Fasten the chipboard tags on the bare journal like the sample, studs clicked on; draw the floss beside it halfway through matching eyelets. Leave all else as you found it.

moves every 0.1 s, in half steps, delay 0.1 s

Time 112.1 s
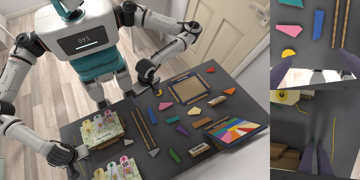C561 R414701258500600499410500456011e351616295 L498677333500600500420500440127e551615386

R478502525502504500500
R482502531
R484502533502502500500
R484502533
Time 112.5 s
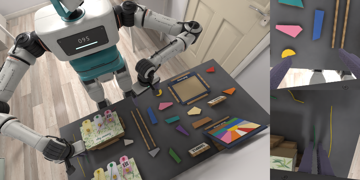C561 R411701263500600500409500458011e346616297 L498677333500600500420500440127e551615386

R484502533
R484502535502502500500
R484502533
R488502527
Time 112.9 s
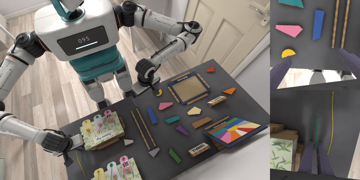C561 R407701271501600500409500459011e339615299 L498677333500600500420500440127e551615386

R491502519
R495502512
hold
hold
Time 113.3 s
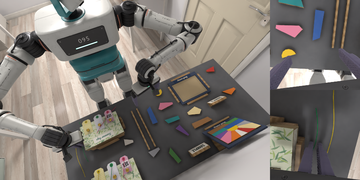C561 R405701273501600500409500459011e337615300 L498677333500600500420500440127e551615386

R500502502500502500489
hold
hold
R500502502502500500500
hold
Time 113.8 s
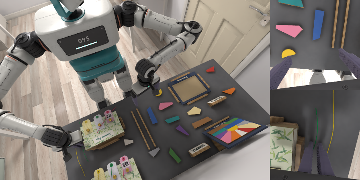C561 R405701274500600500408500460005e337615300 L497677333500600500420500440127e551615386

hold
hold
hold
R502498500
R502492502
